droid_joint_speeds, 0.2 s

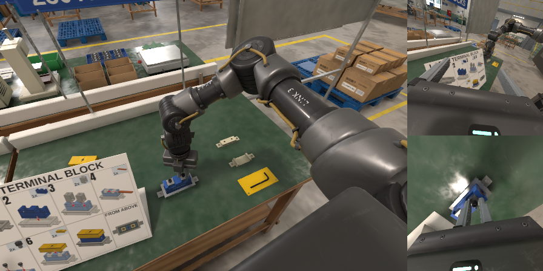R joints 93 18 -121 97 -60 -1 24, 505 -161 896, -1 0 -100, -59 -81 1, 19. L joints -17 61 40 112 -59 46 -121, 408 409 1172, 43 -90 -10, -90 -44 4, 110. Torso joints 812. Head -29 46. Camera 121 -38 1510, 61 -33 -72, -48 -88 0

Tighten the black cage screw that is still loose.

[0.23, -0.09, -0.36, 0.10, 0.35, 0.12, -2.09, 0.83, 0.01, 0.01, 0.03, 0.02, -0.01, 0.00, 0.05, 0.00, -0.017, 0.00, 0.00]
